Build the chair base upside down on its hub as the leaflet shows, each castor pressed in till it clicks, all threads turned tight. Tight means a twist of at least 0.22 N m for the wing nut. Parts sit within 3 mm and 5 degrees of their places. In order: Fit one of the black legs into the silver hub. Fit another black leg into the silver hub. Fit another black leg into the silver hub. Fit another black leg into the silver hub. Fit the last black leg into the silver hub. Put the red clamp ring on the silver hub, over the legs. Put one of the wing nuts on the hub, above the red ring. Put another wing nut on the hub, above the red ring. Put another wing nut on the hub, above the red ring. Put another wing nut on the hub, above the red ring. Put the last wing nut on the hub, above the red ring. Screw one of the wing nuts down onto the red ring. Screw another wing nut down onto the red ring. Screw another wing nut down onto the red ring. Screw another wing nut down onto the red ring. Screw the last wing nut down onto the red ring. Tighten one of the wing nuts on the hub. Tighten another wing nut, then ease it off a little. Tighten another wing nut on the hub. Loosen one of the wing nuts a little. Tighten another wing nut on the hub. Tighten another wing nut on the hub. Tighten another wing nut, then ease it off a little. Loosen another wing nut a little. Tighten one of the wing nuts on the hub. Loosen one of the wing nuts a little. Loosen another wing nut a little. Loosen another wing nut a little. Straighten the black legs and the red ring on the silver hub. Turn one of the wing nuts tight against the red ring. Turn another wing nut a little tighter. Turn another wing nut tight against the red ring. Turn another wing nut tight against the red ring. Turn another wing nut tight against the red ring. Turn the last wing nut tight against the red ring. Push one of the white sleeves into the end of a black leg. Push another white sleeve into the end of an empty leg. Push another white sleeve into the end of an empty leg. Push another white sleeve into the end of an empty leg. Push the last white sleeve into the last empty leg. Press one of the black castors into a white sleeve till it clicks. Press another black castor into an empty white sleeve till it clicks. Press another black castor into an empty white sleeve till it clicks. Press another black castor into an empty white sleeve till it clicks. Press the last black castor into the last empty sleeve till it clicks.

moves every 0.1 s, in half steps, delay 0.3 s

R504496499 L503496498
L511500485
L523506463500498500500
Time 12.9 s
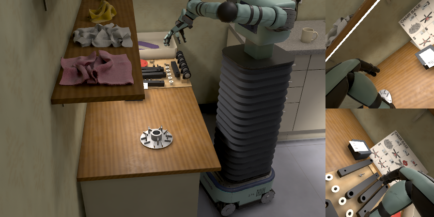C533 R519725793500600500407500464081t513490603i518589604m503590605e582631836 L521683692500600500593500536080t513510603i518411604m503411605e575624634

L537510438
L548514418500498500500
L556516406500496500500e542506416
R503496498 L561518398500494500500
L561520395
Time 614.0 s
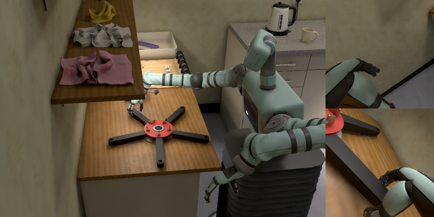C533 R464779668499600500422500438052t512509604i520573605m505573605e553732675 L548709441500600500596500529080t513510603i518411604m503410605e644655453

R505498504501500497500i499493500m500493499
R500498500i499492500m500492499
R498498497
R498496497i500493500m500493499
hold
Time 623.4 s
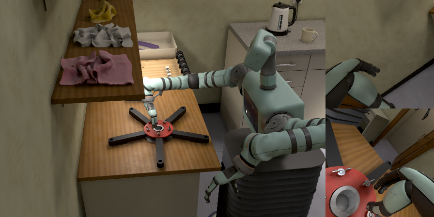C533 R489765615500600500524500403027t513520605i520559605m505559605e546730668 L548709441500600500596500528080t513510603i518411604m503410605e644655453

R500508500499488503500t500498500i500503500m500502500
R502520499499476503500t500492500i500508500m500508500
R502520499500472500500t500490500i500510500m500509500
R502516499500470500500i500507500m500507500
R501512502501474502500
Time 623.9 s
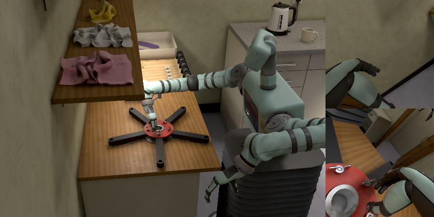C533 R489768613499600500529500404028t513519605i520559605m505560605e545731665 L548709441500600500596500529080t513510603i518411604m503410605e644655453

R503508501501480502500
R504508502500488500500t497498500
Rt495498500i502502500
hold
Rt493498499i503503500
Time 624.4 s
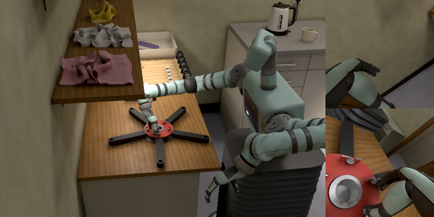C533 R489771612499600500550500414045t516511605i518568605m506569605e541731660 L548709441500600500596500528080t513510603i518411604m503410605e644655453

Rt492498499
R503508505502502499500
R505508507504506499500t491498500i504504500
R503506508503514501500t491497500
R502506506501524502500t491497500i504503501
R503508505501528502500t492495500i505502501
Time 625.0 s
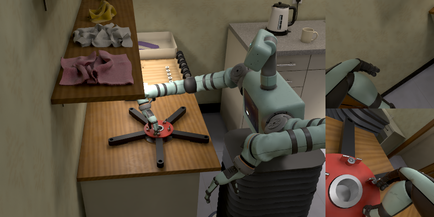C533 R489771612500600500551500414045t516511604i518568605m506569605e541731659 L548709441500600500596500528080t513510603i518411604m503410605e644655453

R502510503501526502500t494494500
R502512503501518502500t497494500
R501510502501508502500t499497500i501502500
Rt502499500
Rt505502500i500501499
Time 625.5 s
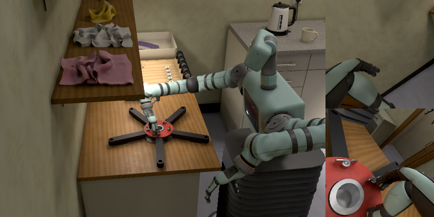C533 R489772613500600500534500406045t509511604i521569606m506569605e544733664 L549709441500600500596500528080t513510603i518411604m503410605e644655453

Ri499501499
hold
Rt502501500i498501500
R503502501503496501500t502502500
R503500501503488501500t502502500i498501500
